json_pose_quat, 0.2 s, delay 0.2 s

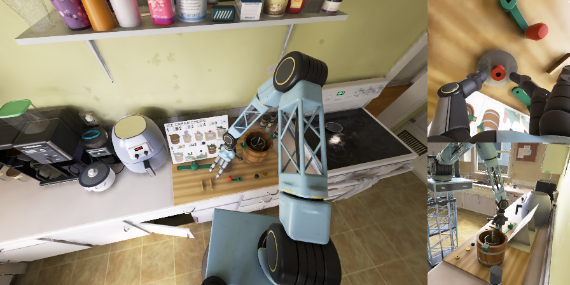R 568 203 60, -8 6 -99, -82 56 10, 46, tips 0 -36 176, 30 125 157, 0 33 178, -30 125 157. Camera 14 213 1027, 60 8 -80, 13 -99 0
{"arm": {"position": [0.568, 0.203, 0.060], "rotation": [0.021, 0.464, -0.884, -0.047], "gripper": 0.046, "thumb": [0.000, -0.036, 0.176], "index": [0.030, 0.125, 0.157], "middle": [0.000, 0.033, 0.178], "ring": [-0.030, 0.125, 0.157]}}

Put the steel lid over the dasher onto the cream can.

{"arm": {"position": [0.568, 0.203, 0.050], "rotation": [0.020, 0.464, -0.884, -0.046], "gripper": 0.032, "thumb": [0.000, -0.029, 0.176], "middle": [0.000, 0.025, 0.178], "ring": [-0.030, 0.124, 0.157]}}
